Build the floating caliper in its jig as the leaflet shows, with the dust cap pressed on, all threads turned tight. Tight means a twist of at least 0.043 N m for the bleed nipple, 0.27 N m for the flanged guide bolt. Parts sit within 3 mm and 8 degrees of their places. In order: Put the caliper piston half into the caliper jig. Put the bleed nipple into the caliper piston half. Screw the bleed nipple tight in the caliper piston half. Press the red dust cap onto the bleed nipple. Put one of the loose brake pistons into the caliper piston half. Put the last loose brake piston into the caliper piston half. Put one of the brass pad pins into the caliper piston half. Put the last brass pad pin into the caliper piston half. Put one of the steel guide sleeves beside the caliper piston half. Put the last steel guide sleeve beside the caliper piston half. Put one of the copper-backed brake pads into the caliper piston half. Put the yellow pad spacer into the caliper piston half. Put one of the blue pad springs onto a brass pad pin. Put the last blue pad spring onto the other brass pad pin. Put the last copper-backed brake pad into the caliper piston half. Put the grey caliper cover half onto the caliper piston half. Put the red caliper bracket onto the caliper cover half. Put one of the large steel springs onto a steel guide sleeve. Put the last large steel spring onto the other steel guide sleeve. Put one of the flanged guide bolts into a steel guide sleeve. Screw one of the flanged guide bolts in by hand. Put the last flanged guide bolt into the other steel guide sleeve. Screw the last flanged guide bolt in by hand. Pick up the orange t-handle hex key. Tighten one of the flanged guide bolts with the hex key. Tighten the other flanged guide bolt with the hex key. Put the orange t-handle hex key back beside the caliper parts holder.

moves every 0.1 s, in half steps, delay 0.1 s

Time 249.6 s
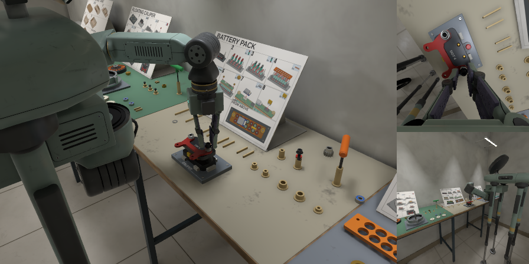C531 R498618433500600500596500528019e412564459

R500500500500410500500e501494497
R500500500500460500500
hold
hold
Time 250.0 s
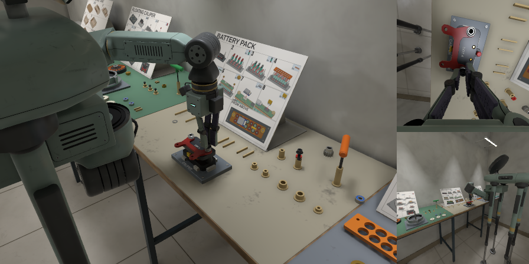C531 R498618433500600500569500572011e411562458

R500500500500500500500
hold
R500500500500530500500
R500500500500578500500e514550527
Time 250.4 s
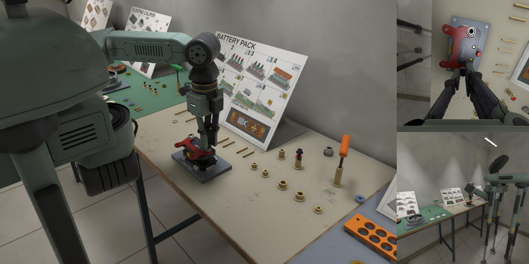C531 R498618433500600500571500571010e411562458

R500500500500610500500
R500500500500618500500e516554526
R500500500500620500500e508532514
R498500501500618500500e501508502
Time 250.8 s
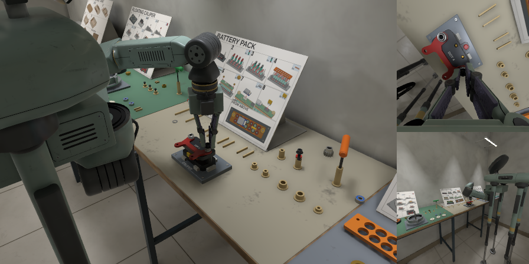C531 R498618433500600500600500499010e415573463

R498502501498620501500e495492496
R498502501500620500500e497492495
R498502501500620500500e500504500
R498502501500622500500e500502500
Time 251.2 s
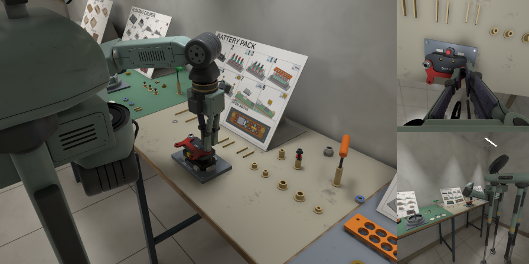C531 R499618433501600500563500422010e415573463

R498502501501602502500
R497500502501570502500e500500500
R498500504500546500500e492484491
R498502504500540500500
